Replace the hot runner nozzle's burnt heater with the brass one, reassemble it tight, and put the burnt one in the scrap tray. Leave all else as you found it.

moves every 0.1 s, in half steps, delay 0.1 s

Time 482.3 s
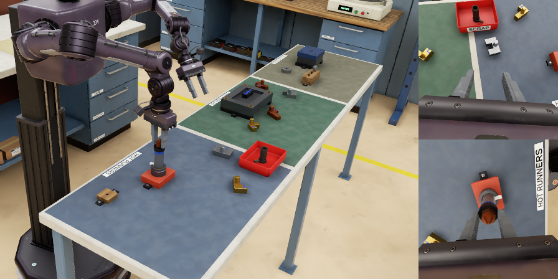C530 R476709595501600500413501549033e423606554 L510697674545579458431500428050e452630773

R498498498500396500500
R498500498500396500500
R498498500500398500500e502494506
R496498500500398500500e502504500
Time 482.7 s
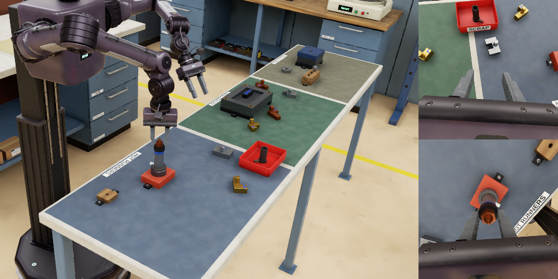C530 R476709595500600500404500473033e423603556 L510697674545579458431500428050e452630773

R496498498500396500500
R498498498500396500500e502504500
R498498500502404500500
R496500500502440500500
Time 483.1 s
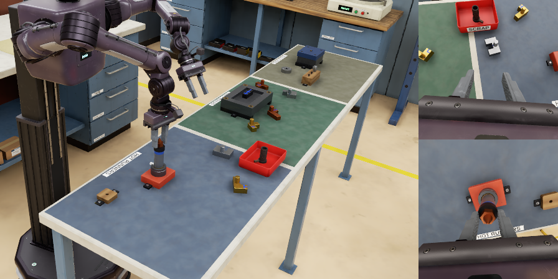C530 R476709595500600500450500413033e423603556 L510697674545579458431500428050e452630773

hold
hold
hold
R498500498500500500467
hold
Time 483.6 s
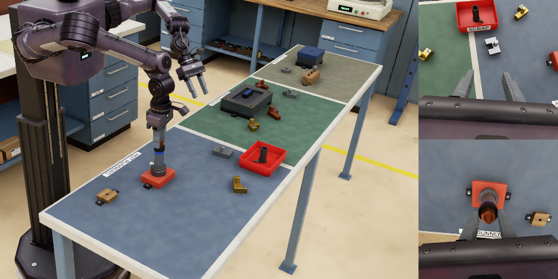C530 R476709595499600501467501406033e423603556 L510697674545579458431500428050e452630773

hold
hold
hold
hold
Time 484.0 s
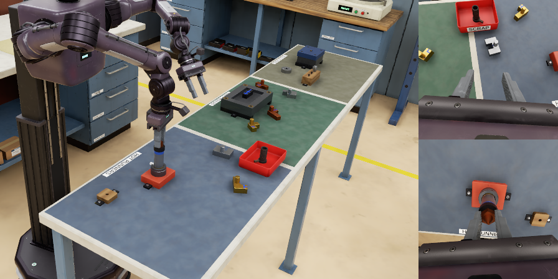C530 R476709595499600501467501406022e423603556 L510697674545579458431500428050e452630773

R496498498500526500500
R496498498500568500500
R496498498500598500500
R496498498500608500500
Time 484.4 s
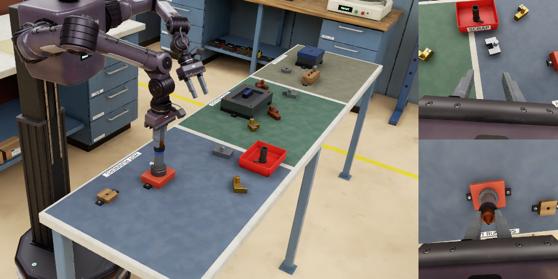C530 R476709595500600501430501429022e422606554 L510697674545579458431500428050e452630773

R498498498500608500500
R498498498498608500500e504522494
R498498498500608500500
R498498498500608500500
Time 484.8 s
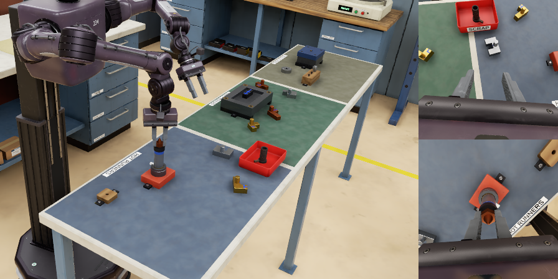C530 R476709595501600501400501503022e422612551 L510697674545579458431500428050e452630773

R498498498498608500500e504520496
R498498498500610500500e506498506
R498498498500610500500
R498498498500608500500e504500504
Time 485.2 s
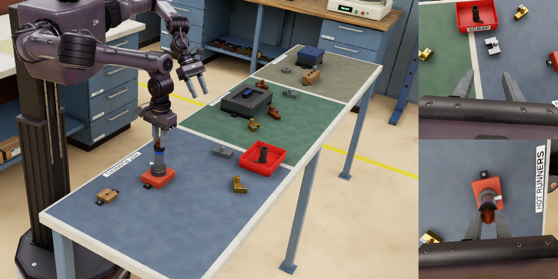C530 R476709595501600500435501576022e422614550 L510697674545579458431500428050e452630773

R498498498500598500500e506492508
R498498498500582500500
R498498498500566500500
R498498498500554500500
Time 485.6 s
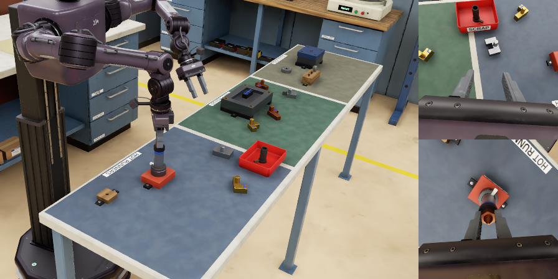C530 R476709595501600499492501600022e422615550 L510697674545579458431500428050e452630773

R498498498500542500500e504502504
R498498498500534500500
R498498498500528500500
R498498498500524500500
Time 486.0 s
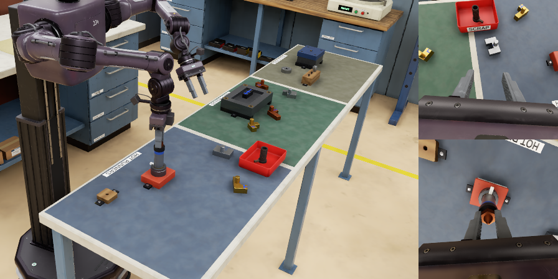C530 R476709595500600499517500599023e422615550 L510697674545579458431500428050e452630773

R496498498500520500500
R496498498
hold
hold
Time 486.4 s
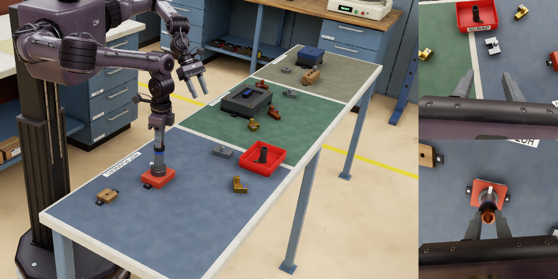C530 R476709595500600500524500597023e422616550 L510697674545579458431500428050e452630773

hold
hold
R494498498
hold
hold
R496498500500500500500
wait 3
R498498500500500500500
hold
hold
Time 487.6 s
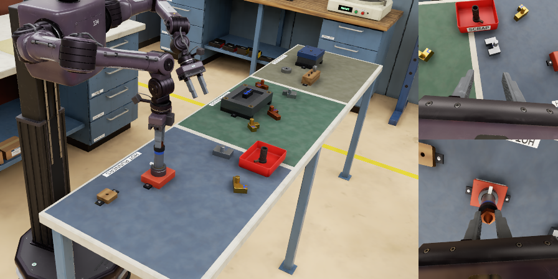C530 R476709595500600500522500597023e422616550 L510697674545579458431501428050e452630773

hold
R496498498500502500522
hold
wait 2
R498500500
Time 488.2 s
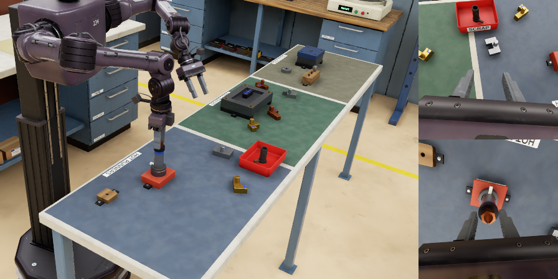C530 R476709595500600500523500597045e422616550 L510697674545579458431500428050e452630773

R498500500
R498494500500502500500
R496476498500506500500e498476506
R492454496e490456506
R490434492500496500500e482448504
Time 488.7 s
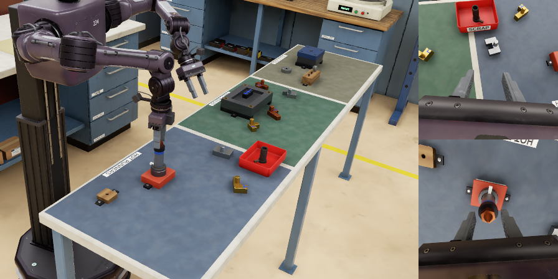C530 R476706594500600500526500597045e421611550 L510697674545579458431500428050e452630773

R486430484500488500500e474444502
R478448468500476500500e466458491
R473468458500468500500e462478481
R471482452500464500500e462490477
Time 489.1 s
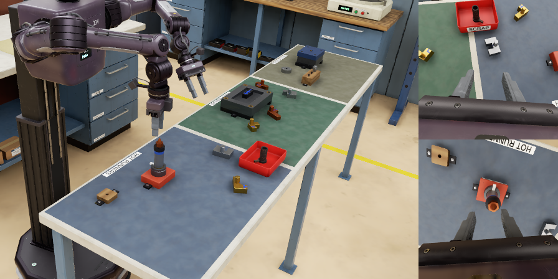C530 R473693590500600500513500599045e413602548 L510697674545579458431500428050e452630773

R471490452500464500500e462492479
R471494454500466500500
R471494458500468500500
R477496466498472500500
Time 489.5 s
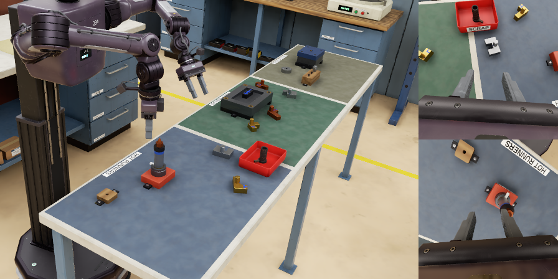C530 R467691579501600500486500599045e404601543 L510697674545579458431500428050e452630773

R484498476498480500500
R490498488
hold
hold
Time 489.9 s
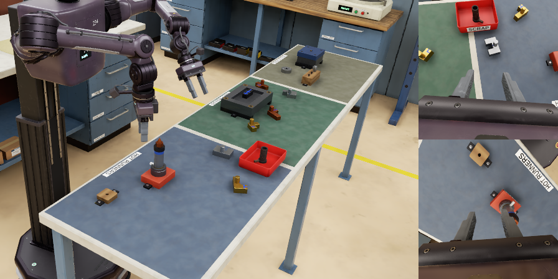C530 R464691575501600499474501597045e401601541 L510697674545579458431501428050e452630773

hold
hold
hold
R500500500
hold
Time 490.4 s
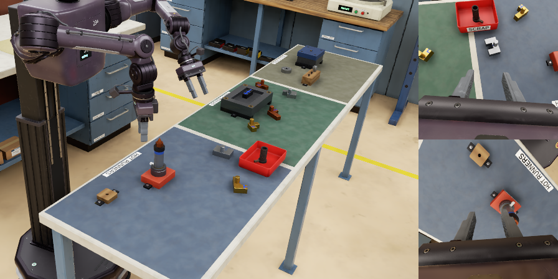C530 R464691575501600499474501597045e401601541 L510697674545579458431501428050e452630773

hold
hold
hold
hold
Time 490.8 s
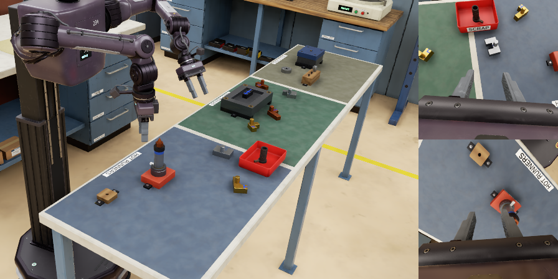C530 R465691575501600499474501597045e401601542 L510697674545579458431501428050e452630773

hold
hold
hold
hold
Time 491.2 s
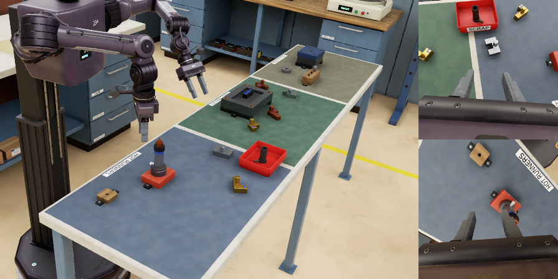C530 R465691575501600499474501597045e401601542 L510697674545579458431501428050e452630773

done
